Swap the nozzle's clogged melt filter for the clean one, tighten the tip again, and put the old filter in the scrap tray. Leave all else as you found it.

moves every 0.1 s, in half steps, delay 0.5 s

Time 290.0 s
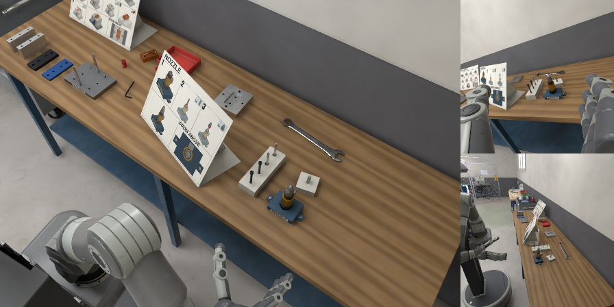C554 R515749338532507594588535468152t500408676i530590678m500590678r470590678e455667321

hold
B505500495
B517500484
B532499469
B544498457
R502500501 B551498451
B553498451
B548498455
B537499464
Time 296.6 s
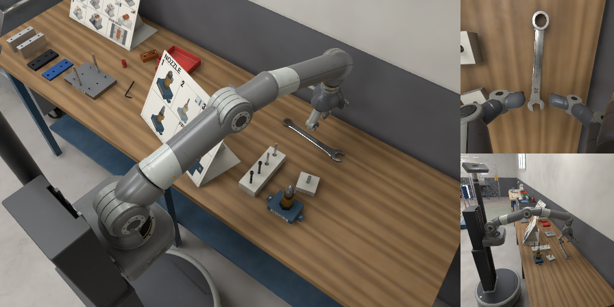C554 R583784487501600501567498575036t500469658i530624658m500528660r470624657e501708431

R500542502
R500560502
R501572504
R501576504
R502572502
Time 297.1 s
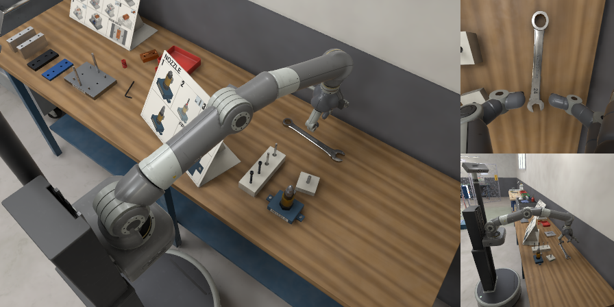C554 R583785488501600502567498574036t500469658i530624658m500528660r470624657e501708431

R502560502
R500542500
R500530500
R500520500
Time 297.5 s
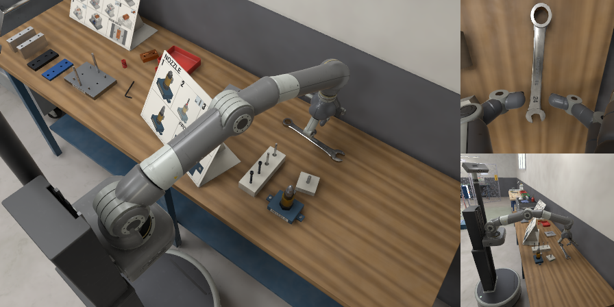C554 R583797488501600501567498574035t500469658i530624658m500528660r470624657e502712432

R500516500
R500510500
R500506500
R500506500500502500500
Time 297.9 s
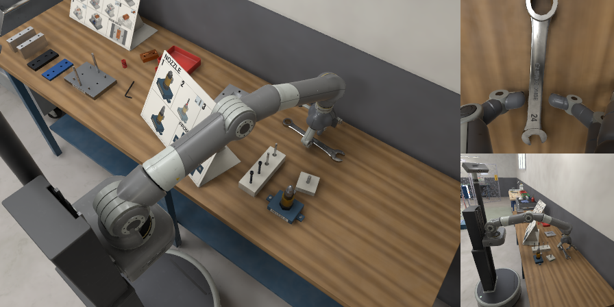C554 R583811489501600501567498575035t500469658i530624658m500528660r470624657e503718433

Rm500501500
R500506500t500500501
hold
Rt500504501m500496500
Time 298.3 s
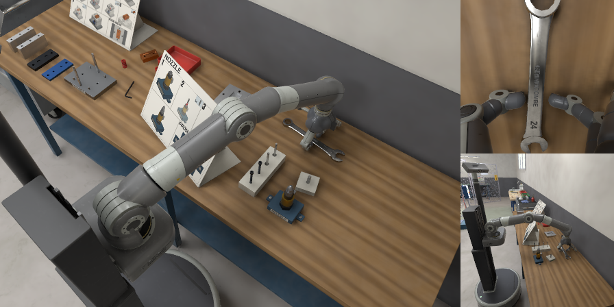C554 R583814489501600502567498574035t500469657i530624658m500528660r470624657e504719434

R500504500m500495500
hold
R500502500t500503500m500495500
Rt500503500m500495500
R500500500m500495500
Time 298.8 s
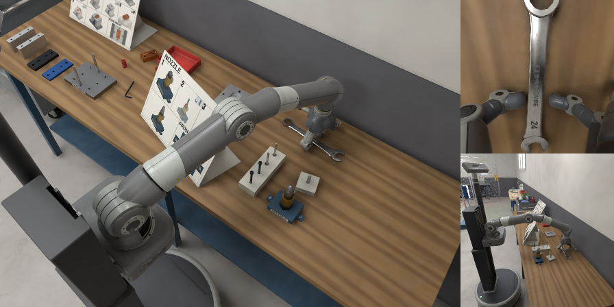C554 R583814489501600502567498574035t500470657i530624658m500528660r470624657e504719434

R500500500502500498500t500503500m500495500
R500498500t500504500m500499500
R500498500502500498500t500503499i500499501m500493497r500498502
R500498500503500497500t500507496i500496504m500486492r500493506
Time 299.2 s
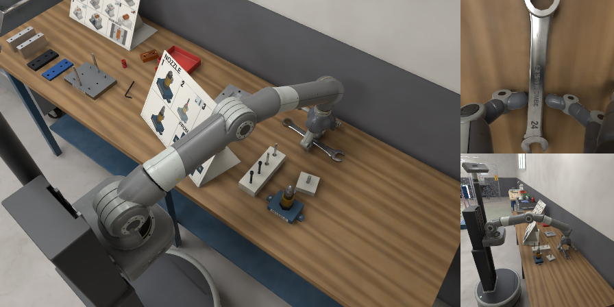C554 R583814488501600501567498574026t500473658i530624658m500522660r470624657e504719434

Rt500506496i500493506m500487493r500493506
R500498500502500498500t500506497i500493506m500491496r500492506
Rm500490496r500492506
R500498500502500498500i500497502r500493505e495492505
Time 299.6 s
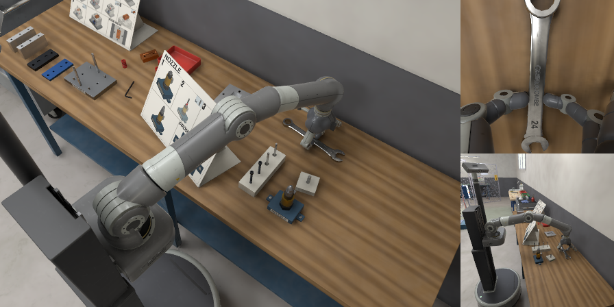C554 R583814488502600502567497574021t500476658i530624658m500520661r470624657e503718433

Rt500506498r500493505
R500498500500500498500
Rt500507497i500497502m500489495
R500498500502500498500i500495503r500498501
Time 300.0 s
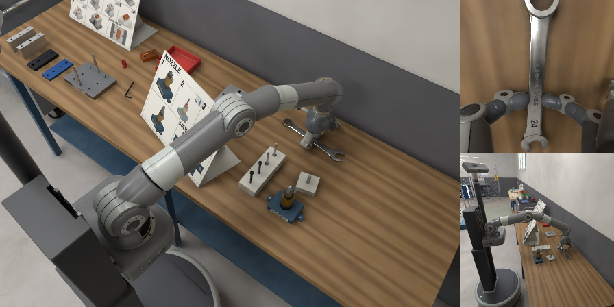C554 R583813489504600504567494574017t500476657i530617663m500517659r470616664e503715433

hold
R500496500t500508497i500496503m500488494
Ri500496502r500499500
R500496500t500509497i500496502m500486493r500499501
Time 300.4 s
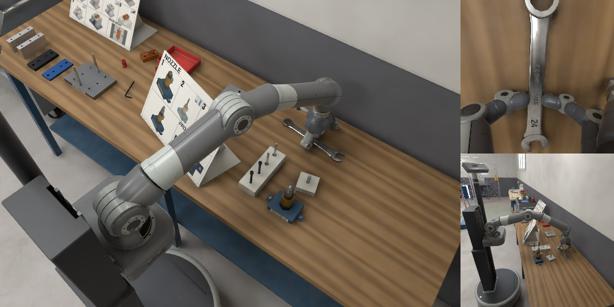C554 R583813489505600505567493574017t500476657i530615665m500517660r470609669e502713433

Rt500509496i500497502m500485492r500498501
R500496500t500510495i500498501m500484491r500498501
Ri500497502m500483490r500497501
R500494500
Rt500511494i500497502m500482489r500497502
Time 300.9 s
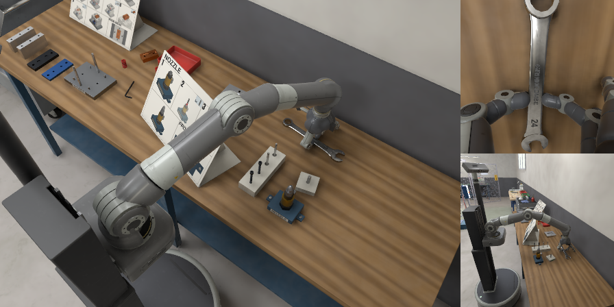C554 R583813489505600506567492574017t500477658i530608670m500517661r470607670e502712433

R500492500
R498490500t500512494i500497502m500480488r500497502
R500484500i500497501r500497502
R500478500t500513493i500497501m500479487r500496502
R500472500
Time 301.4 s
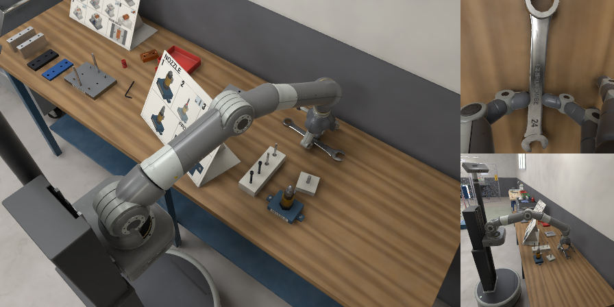C554 R583812489505600506567492574017t500477658i530604672m500517661r470603672e502712433

R498466500t500514493i500497501m500477486r500497501
R498460500i500497502r500497501
R500458500
R500464500
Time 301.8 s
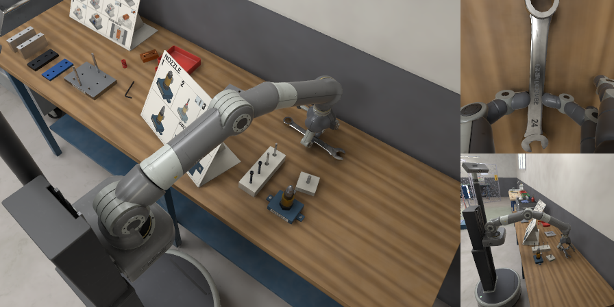C554 R583810489505600506567492574016t500477658i530600674m500517661r470600674e501711433

R500474498
R498486498
hold
R500498500
